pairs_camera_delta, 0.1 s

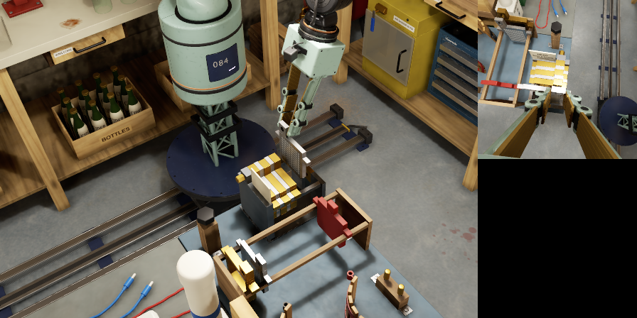R 128 -91 1403, -20 79 58, -52 -58 63, 29. Base. Camera 1227, -8 -69 -72

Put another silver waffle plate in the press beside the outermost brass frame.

position x=-4 y=+12 z=+6 rotation rx=-0.3 ry=+0.0 rz=-0.1 grip=-11 | base forward=+0 left=+0 turn_left=+0.0
